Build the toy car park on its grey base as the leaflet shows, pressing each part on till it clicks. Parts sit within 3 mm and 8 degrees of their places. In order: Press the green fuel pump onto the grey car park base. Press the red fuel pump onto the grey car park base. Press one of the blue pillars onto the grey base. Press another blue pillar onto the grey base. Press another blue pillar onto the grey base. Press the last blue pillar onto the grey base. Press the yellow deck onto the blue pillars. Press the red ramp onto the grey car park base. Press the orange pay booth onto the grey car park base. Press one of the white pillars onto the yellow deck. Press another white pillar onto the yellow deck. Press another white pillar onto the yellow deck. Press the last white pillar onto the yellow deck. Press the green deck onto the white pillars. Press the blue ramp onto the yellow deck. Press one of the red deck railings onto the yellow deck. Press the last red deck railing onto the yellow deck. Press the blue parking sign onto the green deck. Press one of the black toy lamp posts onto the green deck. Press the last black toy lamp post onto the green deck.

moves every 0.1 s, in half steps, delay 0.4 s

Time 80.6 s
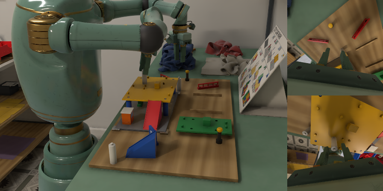C523 R494597551481598494530500405040e500548483 L535599590500600499550499414035e499545655

R510502394 L494530479
R506514389498502500500e465506396
R501520386
R495524385 L500502500
R489522384
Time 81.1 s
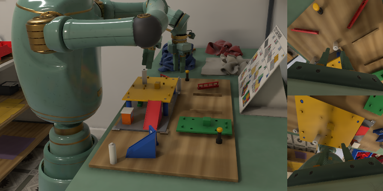C523 R498587531481598494530500405040e498540466 L533607575500600500551500414035e507548644

R485522385498502502500
R478522388
R474524389
R468524390
R461522393
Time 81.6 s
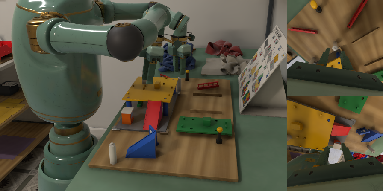C523 R498591504482598494529500404040e485541439 L533608574500600499551499414035e507550643

R457522394500502500500
R452522395
R446524396
R443524400
R442528408
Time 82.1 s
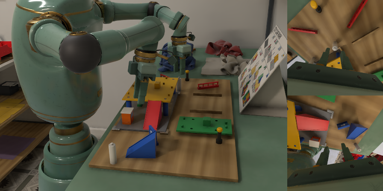C523 R490596475481598494528500404040e461541417 L533608574500600499551499414035e507550643

R446532419
R457536437
R473538460
R485530481
R495516493498502500500
